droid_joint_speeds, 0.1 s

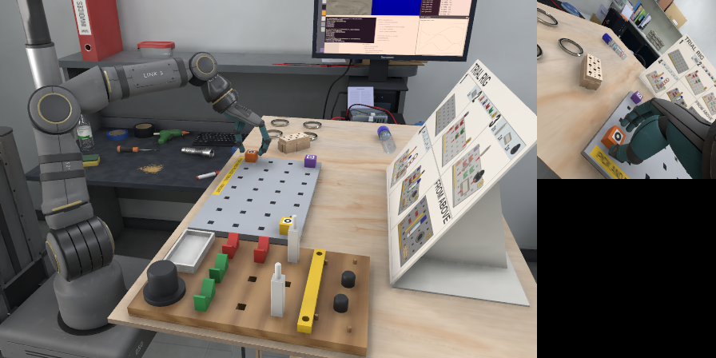R joints 36 -24 80 92 -3 65 49, 316 330 45, 1 1 -100, 100 2 1, 33, tips 13 17 104, 17 62 105, 3 62 106. Torso joints 509. Base. Camera 576 -591 438, -21 87 -44, 97 23 -1

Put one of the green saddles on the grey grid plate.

[-1.01, -0.18, -1.54, 0.48, 0.22, -0.08, -0.65, 0.56, 0.000, 0.000, 0.000, 0.000, 0.000, 0.000, 0.000, 0.000, 0.000, 0.000, 0.000, 0.000, 0.00]
